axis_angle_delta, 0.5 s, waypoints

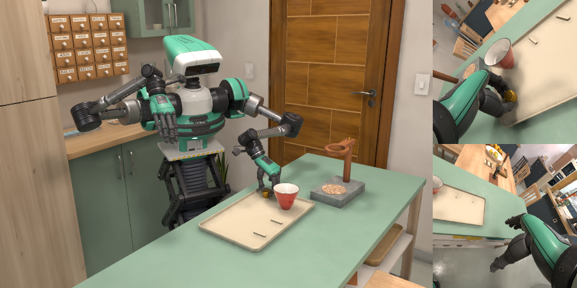R 464 -245 296, 0 0 -100, 100 0 0, 96, tips 15 -12 123, 21 106 124, 4 106 125, -13 107 122, -28 104 102. L 518 115 27, 0 0 -100, -89 -45 0, 18, tips 15 -25 124, 23 -63 125, 6 -53 125, -10 -40 62, -21 -40 56. Base. Camera 1690 -598 674, -87 37 -31, 40 91 -3

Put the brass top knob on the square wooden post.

right position: 0.0 0.0 0.0
left position: 0.2 0.6 3.2; rotation: 0.00 0.01 1.00 3.6; gripper: 0.1; thumb: 0.1 -1.5 -0.4; index: -0.1 1.0 -0.3; middle: -0.1 0.6 -0.3; ring: 0.0 0.0 -0.4; little: 0.0 -0.1 -0.3
base: 0.0 0.0 0.0
